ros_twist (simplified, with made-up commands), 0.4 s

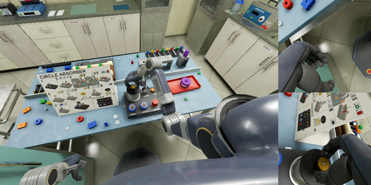R 519 -117 160, 0 0 -100, 55 84 0, 37, tips 15 21 124, 23 73 125, 6 73 125, -10 40 66, -22 39 60. L 158 252 93, -47 0 -88, -88 0 47, 40, tips 15 -19 124, 21 -74 125, 4 -74 126, -12 -75 122, -27 -77 109. Base. Head -18 56. Camera 99 -22 738, 53 -17 -83, -31 -95 0

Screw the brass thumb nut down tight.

right_twist: {linear: {x: 0.001, y: 0.000, z: 0.001}, angular: {x: 0.00, y: 0.00, z: 1.81}}
right_gripper: {position: 0.034}
right_thumb: {thumb_x: 0.000, thumb_y: 0.005, thumb_z: 0.000}
right_index: {index_x: -0.002, index_y: -0.004, index_z: 0.000}
right_middle: {middle_x: 0.000, middle_y: -0.006, middle_z: 0.000}
right_ring: {ring_x: 0.000, ring_y: 0.000, ring_z: 0.000}
right_little: {little_x: 0.000, little_y: 0.000, little_z: 0.000}
left_twist: {linear: {x: 0.000, y: 0.000, z: 0.000}, angular: {x: 0.00, y: 0.00, z: 0.00}}
left_gripper: {position: 0.040}
left_thumb: {thumb_x: 0.000, thumb_y: 0.000, thumb_z: 0.000}
left_index: {index_x: 0.000, index_y: 0.000, index_z: 0.000}
left_middle: {middle_x: 0.000, middle_y: 0.000, middle_z: 0.000}
left_ring: {ring_x: 0.000, ring_y: 0.000, ring_z: 0.000}
left_little: {little_x: 0.000, little_y: 0.000, little_z: 0.000}
cmd_vel: {linear: {x: 0.000, y: 0.000}, angular: {z: 0.000}}
head: {pan: 0.00, tilt: 0.00}
